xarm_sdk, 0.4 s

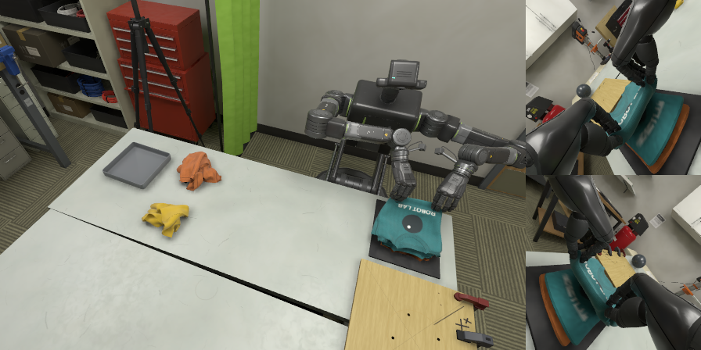R 517 126 138, 26 1 -97, 84 50 23, 0, tips 16 40 125, 21 54 127, 2 49 126, -12 47 122, -28 49 109. L 512 258 136, 26 1 -97, -87 44 -23, 2, tips 16 -36 125, 22 -53 127, 5 -53 127, -13 -47 122, -28 -49 110. Base. Camera 1385 -140 1026, -65 -21 -73, -34 94 2
right.set_servo_cartesian([516.5, 125.6, 137.9, 166.8, 7.0, 119.0])
right.set_gripper_position(0)
right.move_thumb(16.5, 39.8, 125.3)
right.move_index(21.3, 54.2, 126.5)
right.move_middle(1.6, 49.2, 126.5)
right.move_ring(-12.4, 46.6, 121.9)
right.move_little(-27.8, 48.9, 109.2)
left.set_servo_cartesian([511.6, 257.7, 136.2, -166.8, 6.8, -115.3])
left.set_gripper_position(21)
left.move_thumb(15.7, -35.9, 125.3)
left.move_index(21.9, -53.4, 126.6)
left.move_middle(4.9, -53.1, 126.9)
left.move_ring(-12.9, -46.8, 121.6)
left.move_little(-27.8, -49.3, 109.5)
base.move(0.0, 0.0, 0.0)

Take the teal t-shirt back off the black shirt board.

right.set_servo_cartesian([535.9, 126.0, 160.9, 166.8, 7.0, 119.0])
right.move_thumb(19.5, 73.6, 108.8)
right.move_index(19.3, 33.5, 117.2)
right.move_middle(4.8, 38.4, 120.5)
right.move_little(-27.7, 49.7, 109.2)
left.set_servo_cartesian([530.8, 259.3, 159.2, -166.8, 6.8, -115.3])
left.set_gripper_position(0)
left.move_thumb(19.4, -70.6, 108.6)
left.move_index(19.0, -32.1, 117.1)
left.move_middle(4.7, -40.3, 120.2)
base.move(-0.1, 0.2, 0.0)
